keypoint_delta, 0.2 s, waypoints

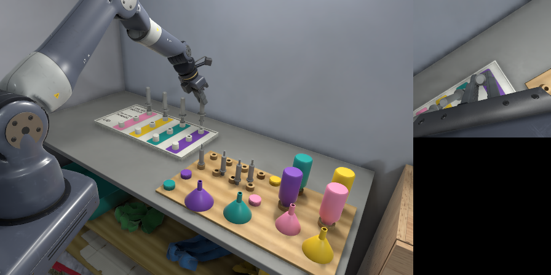R 1 405 1063, 39 87 31, 63 0 -77, 17. Base. Camera 1326, 2 47 88, 100 -4 0

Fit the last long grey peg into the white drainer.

R499506502510499489489499516 B500500500
